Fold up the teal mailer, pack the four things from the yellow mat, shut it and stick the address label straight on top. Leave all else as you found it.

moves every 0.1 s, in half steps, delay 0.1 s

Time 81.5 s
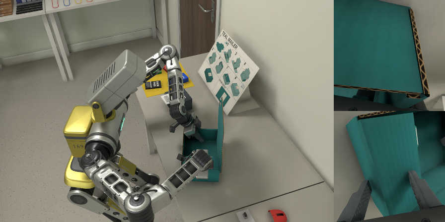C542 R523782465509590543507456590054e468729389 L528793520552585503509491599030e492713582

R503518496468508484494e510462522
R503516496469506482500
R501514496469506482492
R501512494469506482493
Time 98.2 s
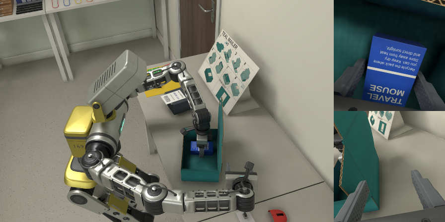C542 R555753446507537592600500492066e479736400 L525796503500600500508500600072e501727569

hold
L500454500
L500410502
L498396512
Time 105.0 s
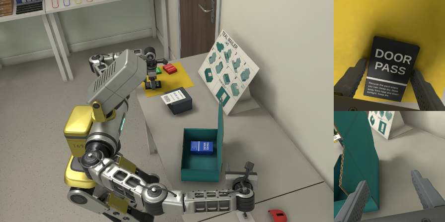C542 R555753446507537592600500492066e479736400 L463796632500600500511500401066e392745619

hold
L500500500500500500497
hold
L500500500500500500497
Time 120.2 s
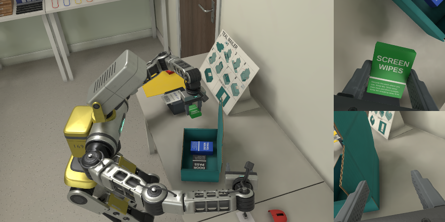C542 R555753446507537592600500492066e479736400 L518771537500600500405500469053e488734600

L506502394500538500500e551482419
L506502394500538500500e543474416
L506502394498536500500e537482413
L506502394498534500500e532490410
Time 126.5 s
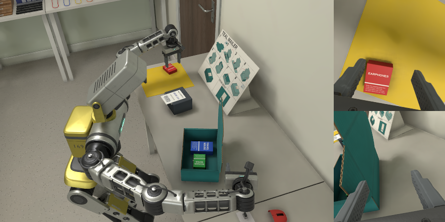C542 R555753446507537592600500492066e479736400 L493776656500600500414500449072e430743629

L497502520
hold
L502498498
hold
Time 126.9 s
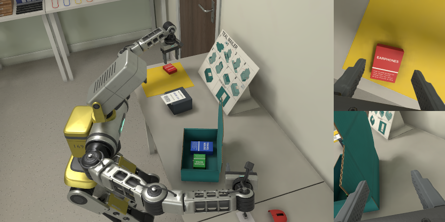C542 R555753446507537592600500492066e479736400 L491776664500600500415500447072e431742629

hold
L502500498
L504500499
hold
hold
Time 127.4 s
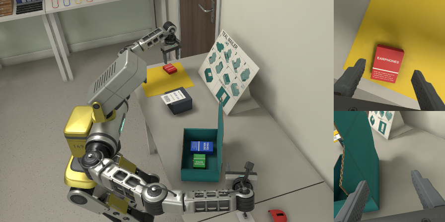C542 R555753446507537592600500492066e479736400 L491776664500600500415500447072e432742629

hold
L491532517
L482566531500500500497
L481586527
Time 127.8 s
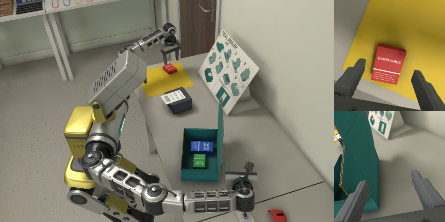C542 R555753446507537592600500492066e479736400 L489783667500600500415500447069e430743629

L489582514500500498497
L497556506
L500528502
Re500498500 L500510500e500508500
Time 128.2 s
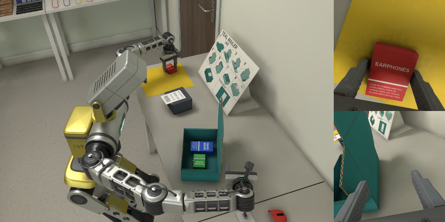C542 R555753446507537592600500492066e479736400 L488796669500600500415500447066e428743629

hold
hold
L498500500500500500497
L500500500500500500496
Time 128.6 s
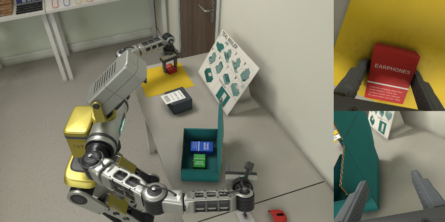C542 R555753446507537592600500492066e479736400 L488796669500600500415501447066e428744629

hold
L500500498500502500497
hold
L500500500500500500497
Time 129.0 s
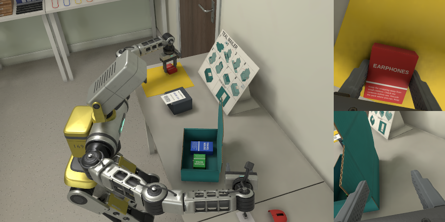C542 R555753446507537592600500492066e479736400 L488796669501600500415501447059e428744629

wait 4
L500500500500500500496
L500500500500500500509
L498500502
hold
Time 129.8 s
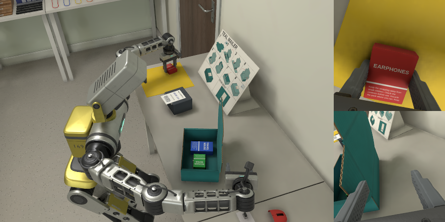C542 R555753446507537592600500492066e479736400 L488796669501600500415501447057e428744629

hold
L500500500500500500509
hold
L500500500500500500509
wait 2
L500484500
L500462500
L502430498
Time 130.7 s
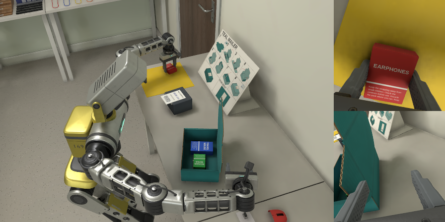C542 R555753446507537592600500492066e479736400 L488795669500600500415501447057e428744629

L503408494
L506406475
L512420451500502502500
L519450426500506502500
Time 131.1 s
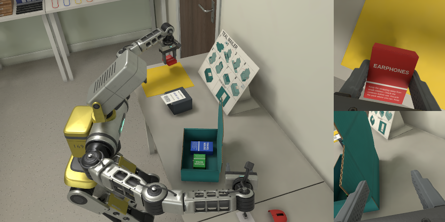C542 R555753446507537592600500492066e479736400 L489775665501600500415501447057e431742629

L524480407500510500500
L526496399498514500500
L526502397498514500500
L526504395498514502500e508504501
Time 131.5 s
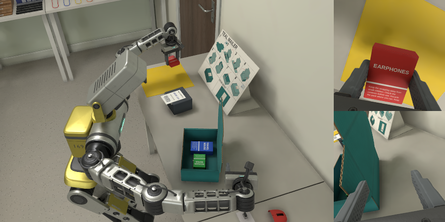C542 R555753446507537592600500492066e479736400 L494770645501600501411501455057e429742629

L526502395498514502500e518502501
L528502395498514500500e526498501
L528502395498514500500
L528502395498514500500
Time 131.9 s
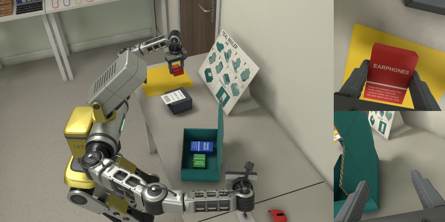C542 R555753446507537592600500492066e479736400 L500771622500600501407501464057e434742628

L526500395498512500500
L526500397500512500500
L526502397500514500500e559490488
L526502397498514500500e564486483
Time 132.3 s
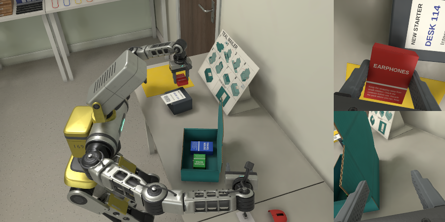C542 R555753446507537592600500492066e479736400 L506771600500600501404501473057e446741627

L526500397498514500500e567484479
L526500399500514500500e572482474
L524500397500514500500e575486468
L522500396498514500500
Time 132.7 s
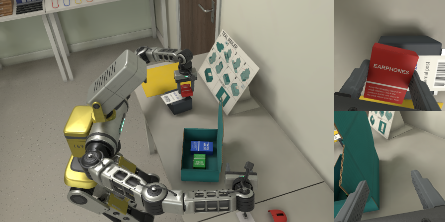C542 R555753446507537592600500492066e479736400 L511771577500600501401500484057e462737621

L522500396498514500500
L522500398498512500500
L522502396500512500500
L520502396500514500500
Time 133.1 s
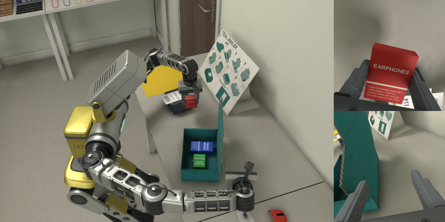C542 R555753446507537592600500492066e479736400 L516771554500600500400500494057e479735609

L518502396500514500500e565486430
L516502397498514500500e557484427
L514502397498514500500
L512504397498510500500
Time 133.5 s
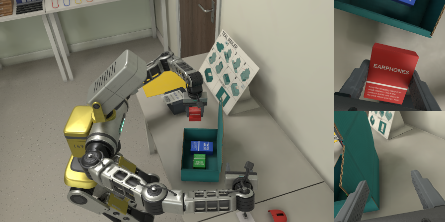C542 R555753446507537592600500492066e479736400 L520772531500600500400500505057e492732593

L512504395500506498500
L512504395
L511504402
L506502440498500500500
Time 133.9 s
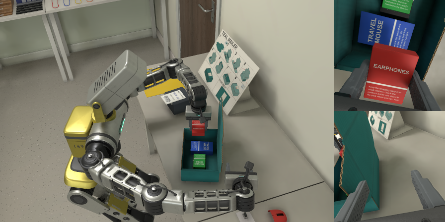C542 R555753446507537592600500492066e479736400 L522772508500600501400500508057e500731573

hold
hold
hold
L500526500
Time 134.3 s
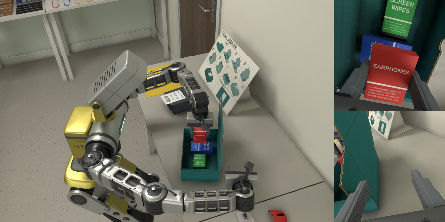C542 R555753446507537592600500492066e479736400 L523773503500600500400500508057e501731571

L500554498
L500564498
L500558500
L500542500
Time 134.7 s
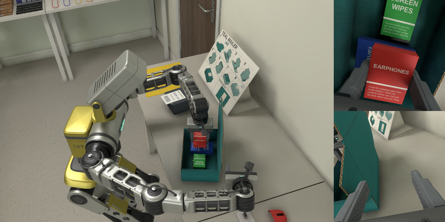C542 R555753446507537592600500492066e479736400 L523783503500600500400500509057e501737571

L500526500
L500512500
L500504500500500500514
hold
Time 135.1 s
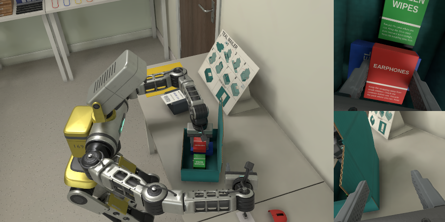C542 R555753446507537592600500492066e479736400 L523788503500600500400500509060e502739572

hold
hold
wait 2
L500456500498500500500
L502414502492500501500
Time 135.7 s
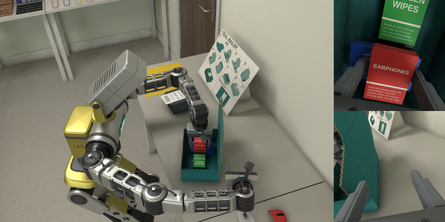C542 R555753446507537592600500492066e479736400 L523788503500600500400500509071e502739572

L501404508479500502500
L501414516469500503500
L503420527465500502500
L504424533465500504460
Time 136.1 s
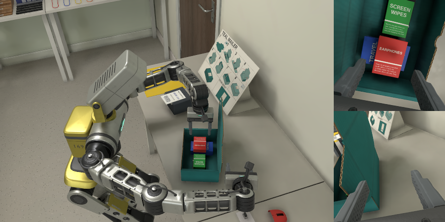C542 R555753446507537592600500492066e479736400 L523765506499598479400501508071e498733582

L505428539463500504460e468498568
L507430544463500504465
L507428544463500504500
L507428544465500504500
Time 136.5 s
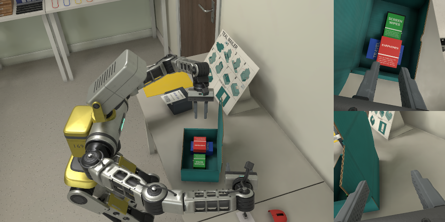C542 R555753446507537592600500492066e479736400 L525749515497588453400501508030e491733595

L513428543465500504500
L521432540463500504500
L542446530463500504500
L564462517465500502500
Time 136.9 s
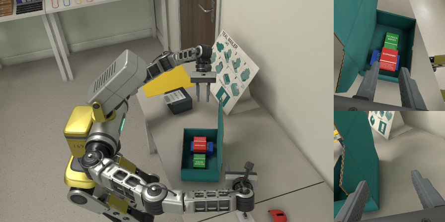C542 R555753446507537592600500492066e479736400 L530735524494571430400500508030e487736601

L581480500469500503500
L583498488475500502500
L551516472486500500500
L515528458
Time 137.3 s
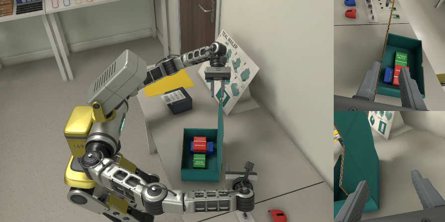C542 R555753446507537592600500492066e479736400 L545733522493557418400500509030e492738593

L497536449
L495536448
L496526463
L499512482
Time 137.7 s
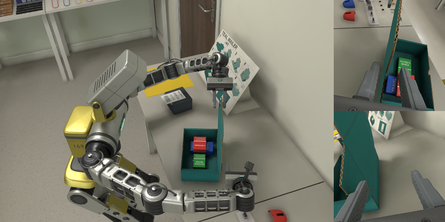C542 R555753446507537592600500492066e479736400 L545740512494557418400501508030e494742591

L499504494
hold
hold
L500500502500500502470
hold
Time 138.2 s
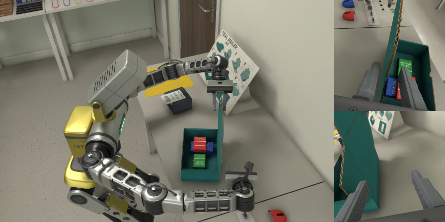C542 R555753446507537592600500492066e479736400 L544741511494557418400501508030e494742591

L500500500500500500500
hold
hold
hold
R469500503
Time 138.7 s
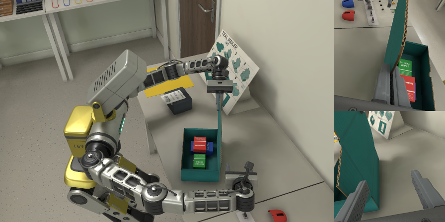C542 R555753446507537592600500492066e479736400 L544741511493557418400500508002e494742591

R438500507
R431498514
R440500530
R456500545
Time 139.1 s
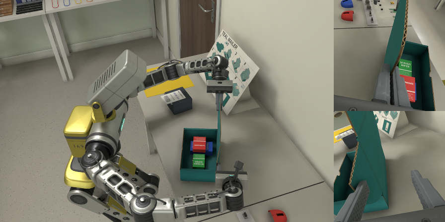C542 R544753448508538592600500491065e467735387 L544741511492557418400500510002e494742591

R468500555500500500490
R476500557
R477500551500500500477
R483500550e502492502
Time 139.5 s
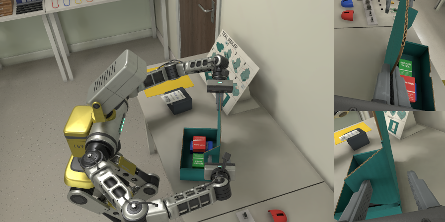C542 R537753459508538592600500492042e464735385 L544741512493557418400500509002e494742591

R497500552502500502482e514490513
R510500538
R514500523500498500486
R517500507
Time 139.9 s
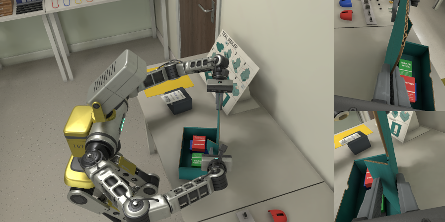C542 R537753467509537592600500491010e467734387 L544741512491557418401500511002e494742591

R515500505
R512500502
hold
hold
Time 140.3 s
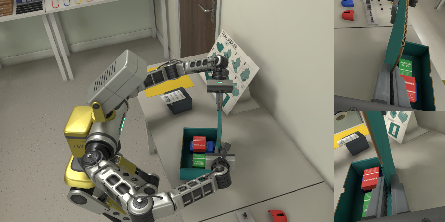C542 R540753468508537592600500492008e469734389 L544741512493557418400500508002e494742591

R502502500500500500495
hold
hold
hold
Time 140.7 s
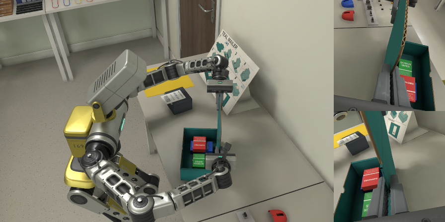C542 R540753468507537592600500493005e469734389 L544741512493557418400500509002e494742591

hold
hold
L501500496500498500522
hold
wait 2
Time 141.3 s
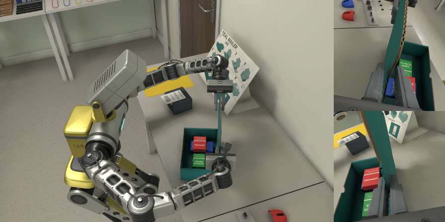C542 R540753468507537592600500492005e469734389 L544741511493557418400500509024e494742591

L502494511
L503474539
L513466565501500496476
L537492578499500484500
